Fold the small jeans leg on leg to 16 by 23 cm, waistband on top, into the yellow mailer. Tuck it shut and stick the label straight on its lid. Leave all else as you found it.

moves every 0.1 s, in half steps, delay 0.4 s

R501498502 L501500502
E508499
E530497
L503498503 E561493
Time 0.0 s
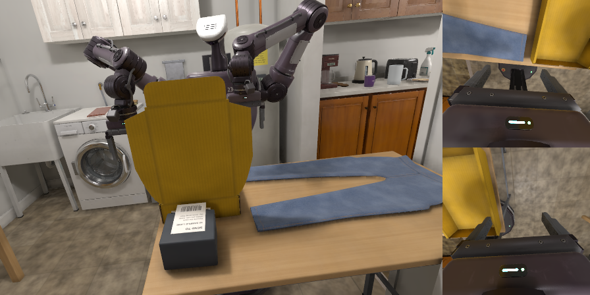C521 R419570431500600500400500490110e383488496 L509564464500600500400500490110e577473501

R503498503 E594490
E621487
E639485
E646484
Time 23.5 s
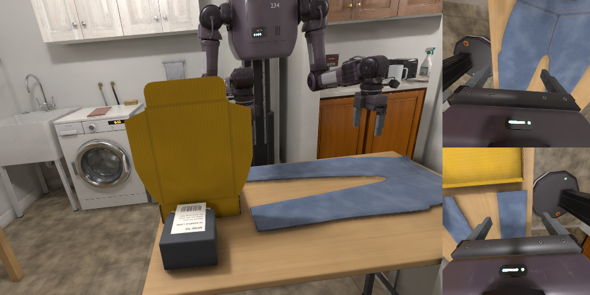C521 R512574461501600500490500600110e479538541 L620574462500600500510500400110e608538548

B529518500
B518511501
L494494505 B507504501
hold
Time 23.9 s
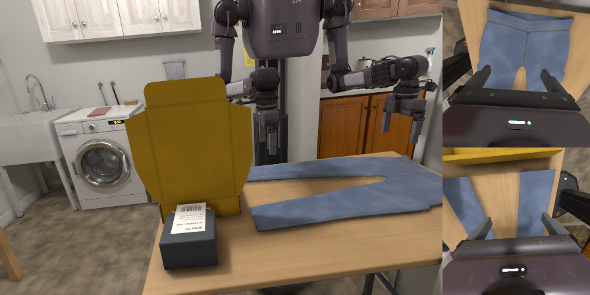C521 R527575441500600500490500600110e493538522 L635575442500600500510501401110e622538529

hold
hold
hold
hold
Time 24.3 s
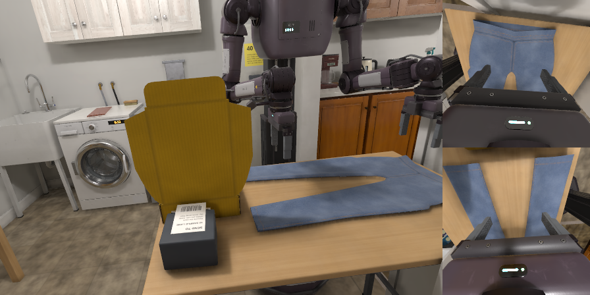C521 R534575433500600500490500599110e499538515 L642575434499600501510501401110e629538522

hold
hold
hold
hold
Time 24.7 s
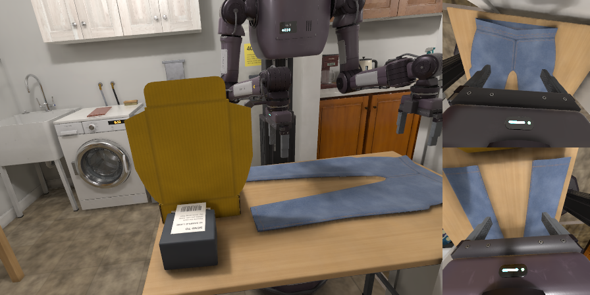C521 R533575434500600500490500599110e499538514 L641575435500600500510500401110e628538522

E500502
E504519
E510548
E518580
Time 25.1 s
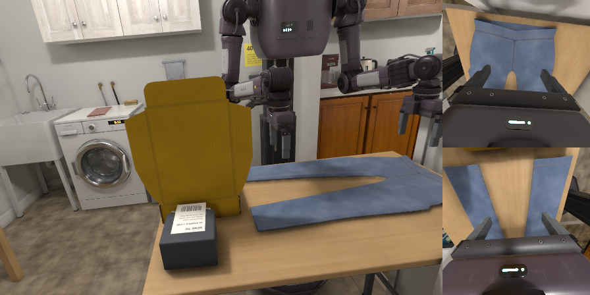C521 R533575434500600500490500599110e499538514 L641575435500600500510500401110e629538522

E522600
E522600
E517579
hold
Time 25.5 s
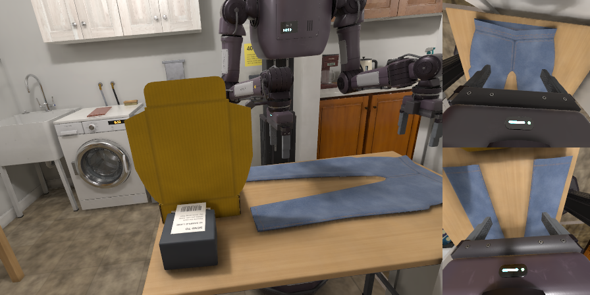C521 R533575434500600500490500599110e499538514 L641575435500600500510500401110e629538521

hold
hold
hold
hold
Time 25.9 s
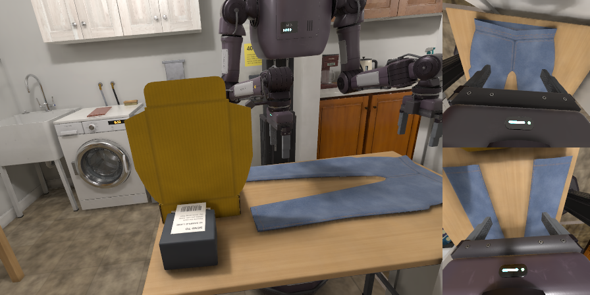C521 R533575434500600500490500599110e499538514 L641575435500600500510500401110e629538522

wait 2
R498512476500500500492 L504512488500500500492
R497526452500500500483 L508526472500500500483
R497532442 L508532464
R497532440500500500475 L508532466500500500476
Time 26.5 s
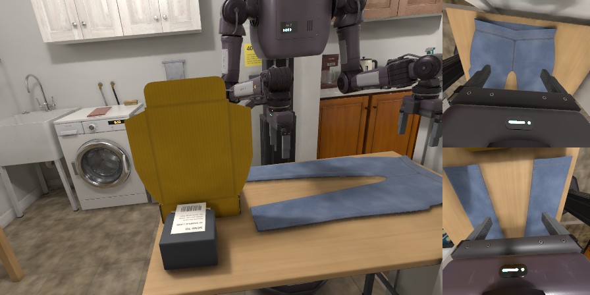C521 R533575434500600500490500599110e499538514 L641575435500600500510500401110e629538522

R499530442 L510530468
R497530446498500500474 L510530470498502500492
R497530446 L508530470
R497530444498500500492 L508530470498500500492
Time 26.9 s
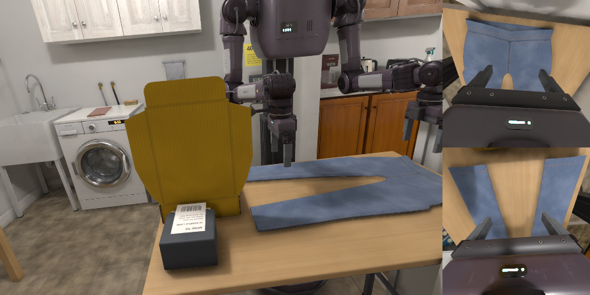C521 R533580425500600501490499599110e504538508 L643580430500600501510501401094e627537517

R497530442 L510530468
R497530444500500500491 L510530466500500498491
R497530444 L508528468
R497530444498500500492 L508528470500500500492
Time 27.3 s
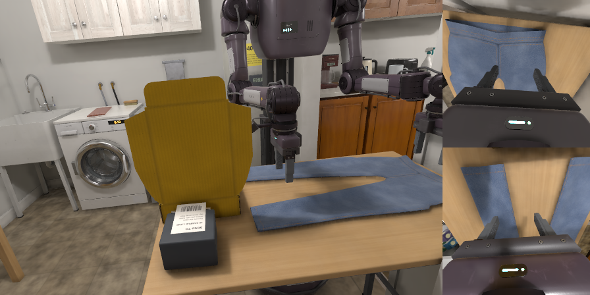C521 R532587412500600500490500599077e510536499 L645587422499600500509500400077e625536510

R495530444 L510530470
R497526448 L510528470
R498514468 L504516482
hold
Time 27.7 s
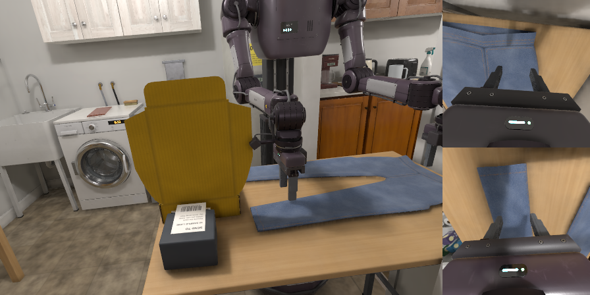C521 R532594399500600501490499600060e516533487 L647594414500600501510501400060e625534502

L500496504
hold
hold
hold
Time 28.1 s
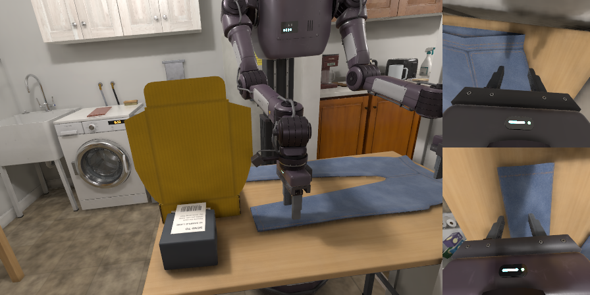C521 R531600388500600501490499599052e519526476 L649600408499600501510501400052e625531494

R498500500
L498498500
R498498502
hold
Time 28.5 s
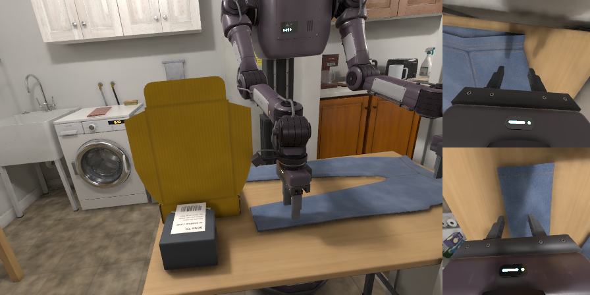C521 R531600388500600500490500599052e519527476 L649600409500600500510500400052e625531494

hold
R500510506 L500510504
R500520510500502500500 L500522506498500500500
R500524512 L498526508
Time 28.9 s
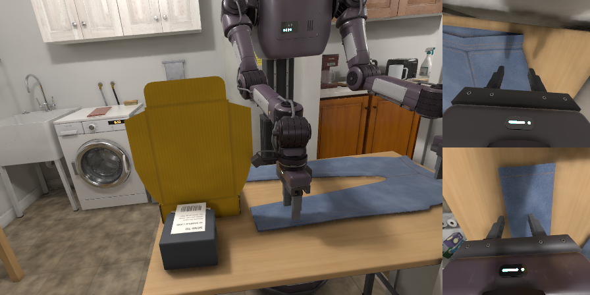C521 R531600388500600500490500600052e519527476 L649600408500600500510501400052e625531494

R498522510 L498524508498502498500
R498514510 L498514504
L498502502500500500500
R500498502
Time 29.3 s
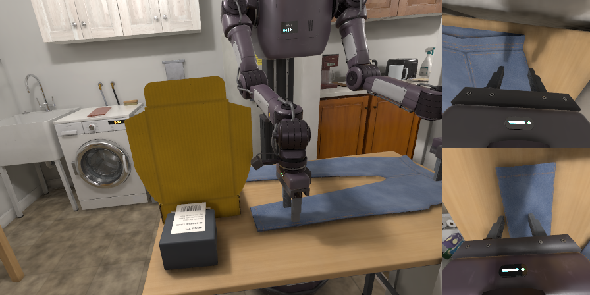C521 R531602389500600500491500600052e519527476 L650602408500600500510500400052e624531494

hold
hold
hold
L500498504
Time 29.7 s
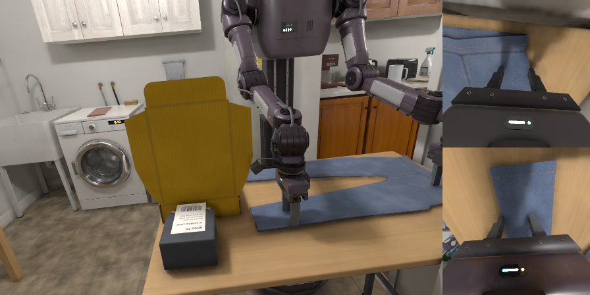C521 R531606390500600500491500600052e519527477 L649606409500600499509499400052e624531494

R500496504
hold
L500496502
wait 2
R498500502 L500500502
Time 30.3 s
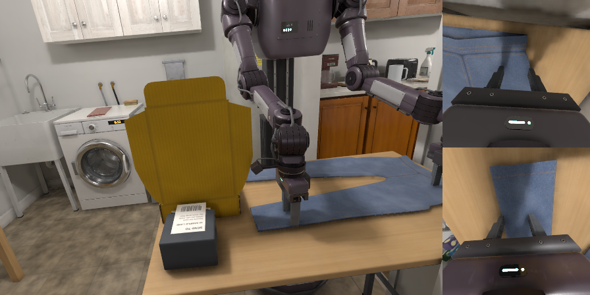C521 R531606390500600500491500600052e519527477 L649606409500600500509500400052e624531494

R498502502 L500502502
R498502502 L498504502
R500504502 L498506502
R500504504 L498504502
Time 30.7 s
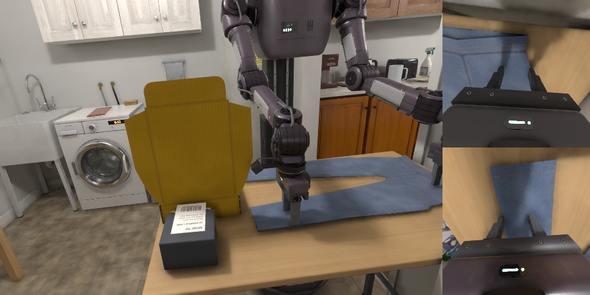C521 R531606390500600500491500600052e520527477 L649606409500600500509500400052e624531494

R500504504 L500504502
R498504502 L500504504
R498506502 L498504504
R500506502
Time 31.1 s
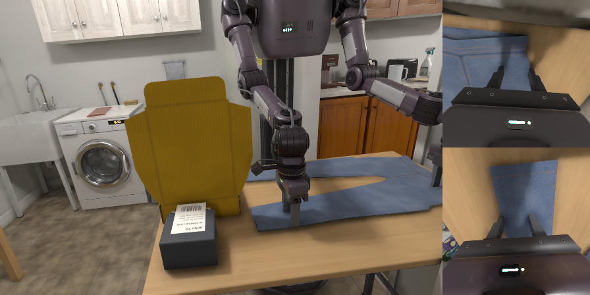C521 R531607390500600500491500600052e520527476 L649607409500600500509500400052e624531494

R500506502
L500506502
hold
hold
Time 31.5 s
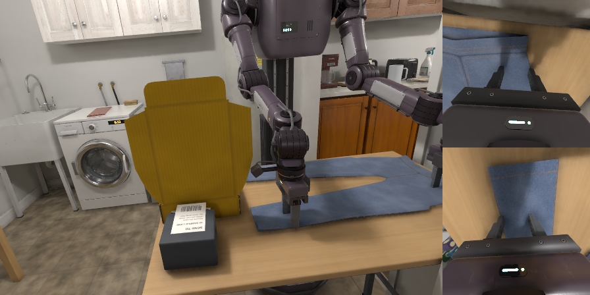C521 R531608390500600500491500600052e520526476 L649608409500600499509499400052e624531494

R498504504
hold
hold
hold
hold
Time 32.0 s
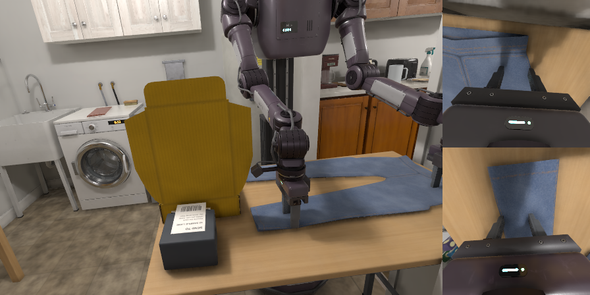C521 R531608390500600500491500600052e520526475 L649608409500600500509500400052e624530493

R500506504500500500493 L498506504500500500493
R500506506 L498506506
R498504508500500500490 L498506508500500500490
R498506510 L498506510
R498506512 L498506512500500500490
R498504510500500500494 L498506512498500500490
R498504510500500500490 L498506510
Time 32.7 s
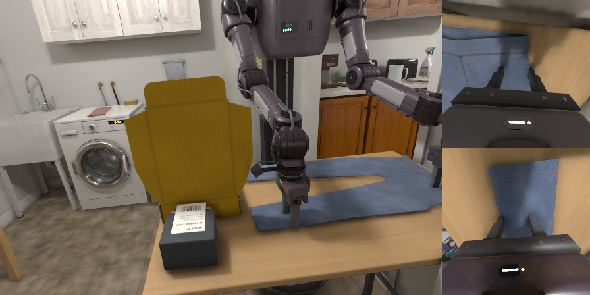C521 R531608390500600500491500600052e520526476 L649608409500600500509500400052e624530493

R498506510 L500506508500500500497
R498506510500500500496 L500506510502500500492
R498506510 L500506510
R498506510500500500495 L500506510500500498497
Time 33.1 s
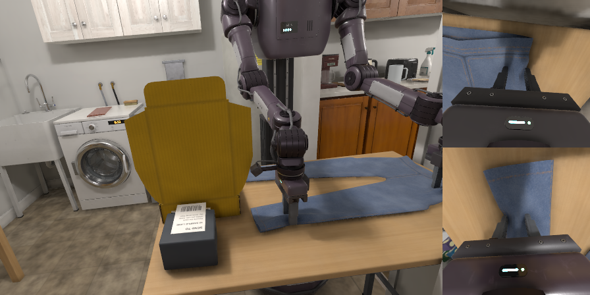C521 R531608391500600500491500600032e520527477 L649608410500600499509499400035e624531495

R498506512 L500506512
R498508512502500500496 L500506512500500500494
R496508512 L500506512
R496506512500500502495 L500508510500500500496
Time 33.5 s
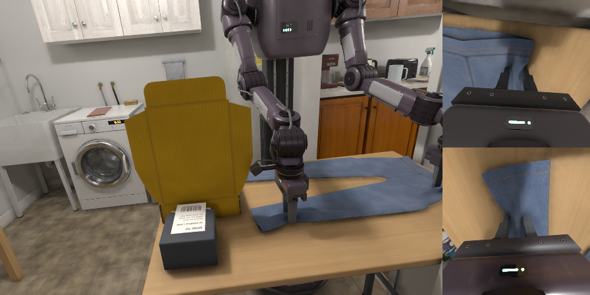C521 R531608392500600500491500600024e520528478 L649608411500600500509500400025e623532495

R496506512 L500506510
R496506510500500500496 L500506512500500500495
R496506512 L500508512
R498506512502500500495 L500508512502498500495
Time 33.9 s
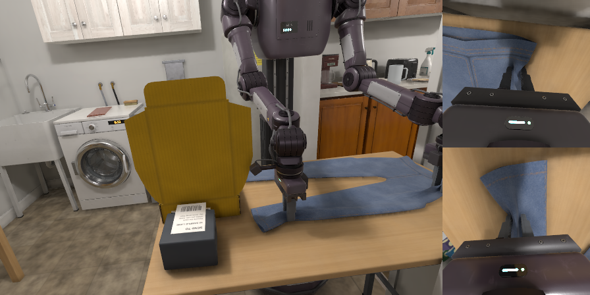C521 R531608393501600500491500600015e520528479 L649608413500600499509499400015e623532497

R498506512502500500495 L500506514502498498495
R496508510
hold
L502508508502500500500
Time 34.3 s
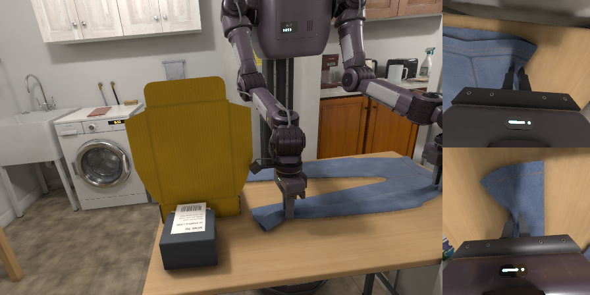C521 R531608394501600499490501600006e519529481 L649608413500600499509499400007e623533498

R496508508502502502490
hold
hold
hold
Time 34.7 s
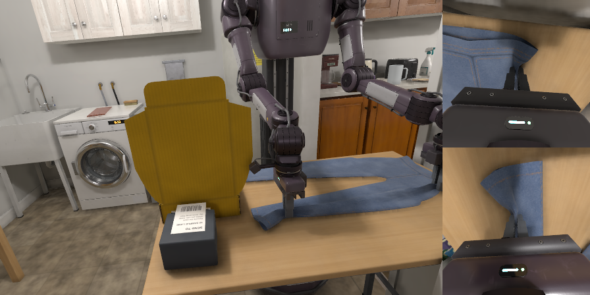C521 R531608395501600499490501600005e519530482 L649607414500600499509499400006e623533499

Le510500502
hold
Le516502506
R496504508 L500506508
R498490512 L500498512
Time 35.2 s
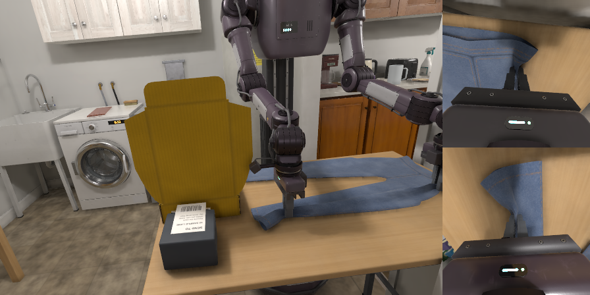C521 R531608395500600499491501600004e519530482 L649607414500600499509499400006e623533499

R498474514502500502500 L500486514504498500500
R498458516 L500474516502498500490
R496448520 L500464518
R496444528 L500458522
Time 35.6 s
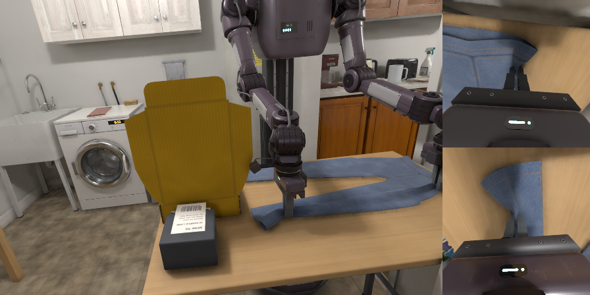C521 R531608395500600500491500600004e519530482 L649607414500600499509499400006e625534501

R496442536 L498456526
R495446544 L498460532
R493452550 L497466538
R493458558 L495470542
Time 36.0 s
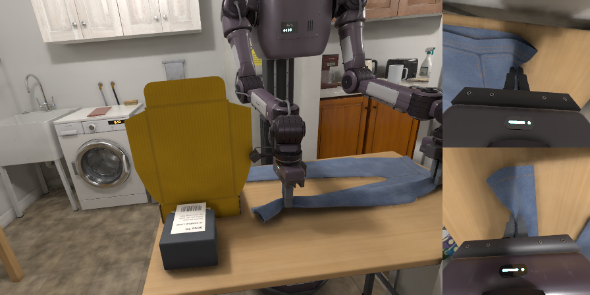C521 R531600398500600500491500600004e517532487 L649603417500600500510500400006e625535504

R493464564500500500500 L495474546
R491472568494500500500 L495480550494500500500
R491482572488500498500 L495486552488500498500
R491490576482500498500 L495492554482500498500
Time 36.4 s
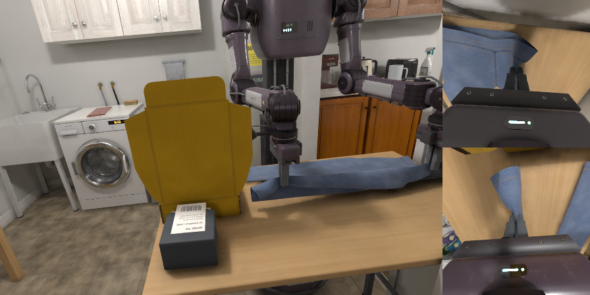C521 R530588407500600500491500600004e511536495 L648594424500600500510500400005e624537511

R491496574478500500500 L493496554478500498500
R493504570476500498500 L495502550474500498500
R493508556478500498500 L497506542476500498500e443484563
R496506530 L500504524e472488536
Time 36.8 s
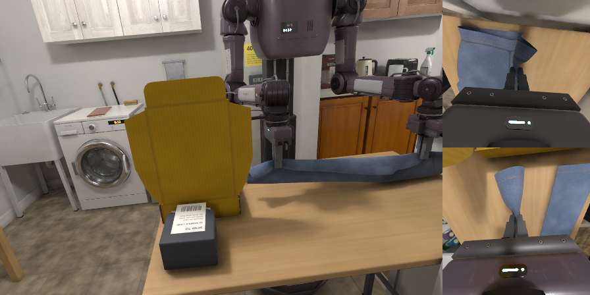C521 R529582422500600495491505599004e504538509 L647590434500600496510496401005e621538524

R500502508496500500500 L500502506496500498500e494496510
Le502502500
hold
hold
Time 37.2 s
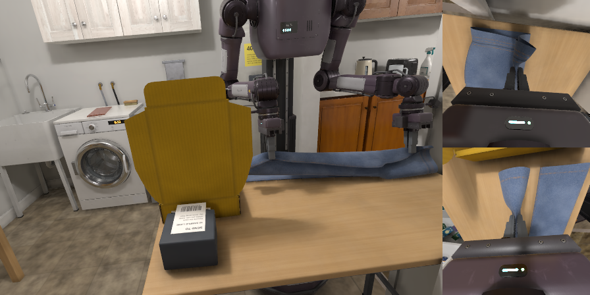C521 R527582437502598478491522597004e498535532 L646590445502598478509478403005e608536540

hold
hold
hold
hold
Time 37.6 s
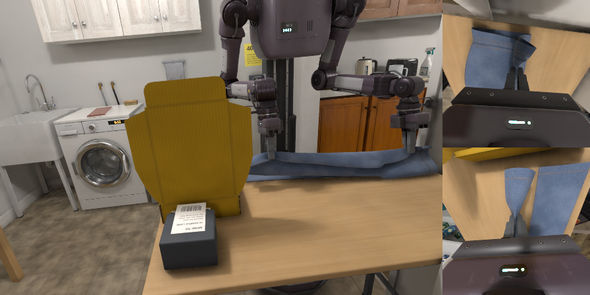C521 R527583437502597477491523597004e498535534 L646590445503597477509477403005e608536541

hold
hold
hold
hold
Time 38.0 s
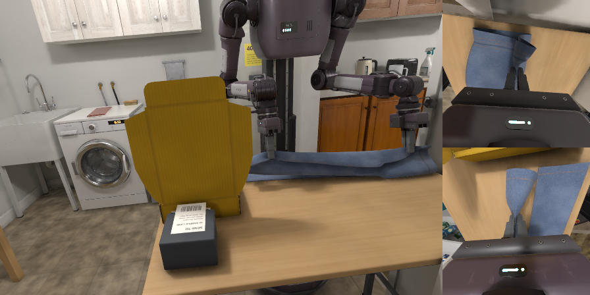C521 R527583438502597477491523597004e498535534 L646590445503597477509476403005e607536541

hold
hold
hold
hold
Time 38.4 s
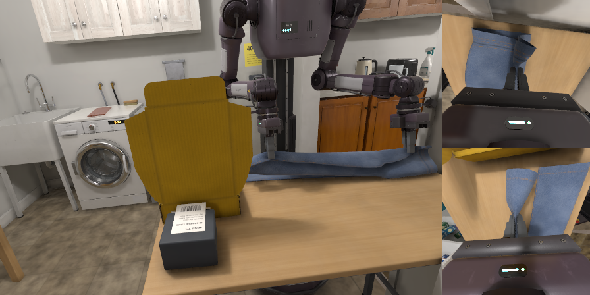C521 R527583437502597477491523597004e498535534 L646590445503597477509477403005e608536541

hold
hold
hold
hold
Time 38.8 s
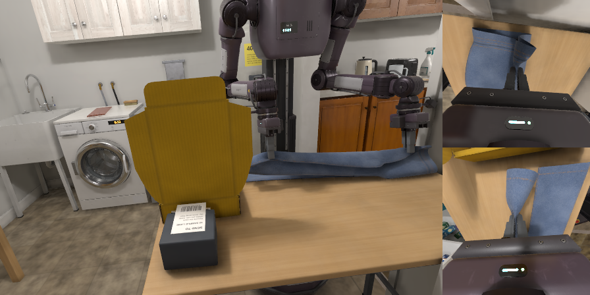C521 R527583437502597477491523597004e498535534 L646590445503597477509477403005e608536541

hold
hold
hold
Le510500502
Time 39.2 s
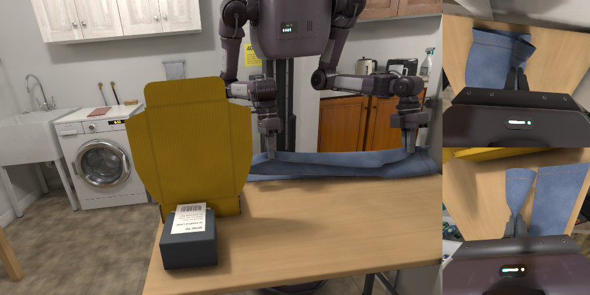C521 R527583437502597477491523597004e498535534 L646590445503597477509477403005e608536541

Le518502502
Le518502500
L502498502e516502498
Le516502496
R498500504498500500500 L500498504498498500500e518502500
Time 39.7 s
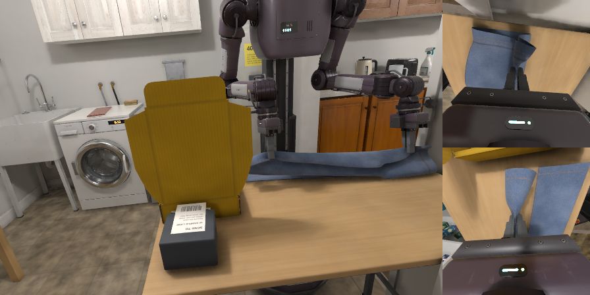C521 R527583437502597477491523597004e498535534 L646590445503597477509477403005e608536541

R498502520486500500500 L500500516486498500500e510492532
R497506542472500498500e509464596 L498500530472500500500
R495514554466500498500e524448622 L495506540466500498500
R493522554466500498500e528440614 L495514542466500496500
